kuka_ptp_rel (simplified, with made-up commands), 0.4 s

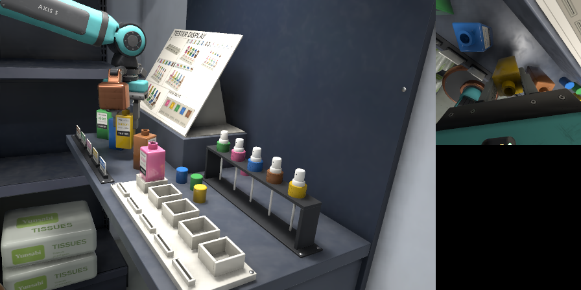R joints -27 -3 109 0 74 129, 559 256 905, 0 0 -100, 98 -21 0, 44. Camera 650 -708 1165, 17 94 -31, 99 -15 9

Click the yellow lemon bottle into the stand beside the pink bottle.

PTP_REL {A1 7.37, A2 -0.80, A3 -6.84, A4 -0.33, A5 7.79, A6 5.69}
GRIP(33.6)
